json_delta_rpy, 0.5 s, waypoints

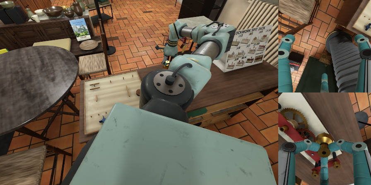R 69 -770 118, 0 0 -100, -42 -91 0, 20, tips 0 -19 131, 16 8 131, -16 8 132. L 487 57 375, 0 0 -100, 0 -100 0, 142, tips 0 82 147, 71 -41 147, -71 -41 147. Base. Head -71 53. Camera 48 -72 652, 19 -57 -80, -95 -33 0

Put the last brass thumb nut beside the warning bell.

{"right": {"position": {"x": -0.7, "y": 1.9, "z": -2.0}, "rotation": {"roll": 0.0, "pitch": 0.1, "yaw": -72.3}, "grip": 0.04, "thumb": {"thumb_x": 0.0, "thumb_y": 6.3, "thumb_z": -3.0}, "index": {"index_x": -8.6, "index_y": -5.4, "index_z": -4.9}, "middle": {"middle_x": 7.7, "middle_y": -5.1, "middle_z": -4.7}}, "left": {"position": {"x": -0.3, "y": -0.2, "z": -0.4}, "rotation": {"roll": 0.0, "pitch": -0.1, "yaw": 0.0}}, "base": {"forward": -0.1, "left": 0.0, "turn_left": 0.0}, "head": {"pan": 0.4, "tilt": -0.1}}
